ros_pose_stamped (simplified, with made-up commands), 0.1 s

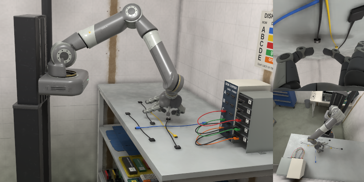R 603 67 43, 2 66 -75, -98 17 11, 26, tips 0 -26 158, 30 123 159, 0 24 160, -30 123 158. Base. Camera 432 -1663 613, 0 97 -26, 100 2 5
pose: {position: {x: 0.6025, y: 0.0674, z: 0.0428}, orientation: {x: -0.588, y: 0.728, z: 0.265, w: 0.232}}
gripper: {position: 0.0262}
thumb: {thumb_x: 0.0000, thumb_y: -0.0259, thumb_z: 0.1578}
index: {index_x: 0.0303, index_y: 0.1229, index_z: 0.1586}
middle: {middle_x: 0.0000, middle_y: 0.0237, middle_z: 0.1604}
ring: {ring_x: -0.0303, ring_y: 0.1231, ring_z: 0.1585}
base: {forward: 0.0000, left: 0.0000, turn_left: 0.000}

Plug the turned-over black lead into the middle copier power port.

pose: {position: {x: 0.6025, y: 0.0674, z: 0.0402}, orientation: {x: -0.589, y: 0.728, z: 0.265, w: 0.231}}
gripper: {position: 0.0259}
thumb: {thumb_x: 0.0000, thumb_y: -0.0259, thumb_z: 0.1579}
index: {index_x: 0.0303, index_y: 0.1252, index_z: 0.1567}
middle: {middle_x: 0.0000, middle_y: 0.0237, middle_z: 0.1603}
ring: {ring_x: -0.0303, ring_y: 0.1247, ring_z: 0.1575}
